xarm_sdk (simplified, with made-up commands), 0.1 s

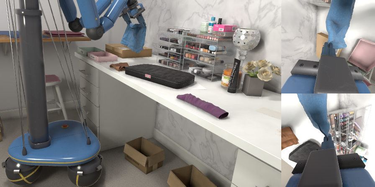R 538 -125 1026, 58 0 -81, 81 1 58, 2. L 538 65 1024, 59 1 -81, -81 0 -59, 4. Base. Camera -353 -1533 1126, 51 80 -32, 85 -52 6
right.set_servo_cartesian([538.0, -124.7, 1026.0, 144.4, 0.1, 90.3])
right.set_gripper_position(20)
left.set_servo_cartesian([538.0, 65.3, 1024.4, -144.2, 0.7, -89.8])
left.set_gripper_position(38)
base.move(0.0, 0.0, 0.0)

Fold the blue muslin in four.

right.set_servo_cartesian([537.9, -124.6, 1026.0, 144.4, 0.1, 90.3])
right.set_gripper_position(33)
left.set_servo_cartesian([538.0, 65.3, 1024.2, -144.1, 0.7, -89.8])
left.set_gripper_position(44)
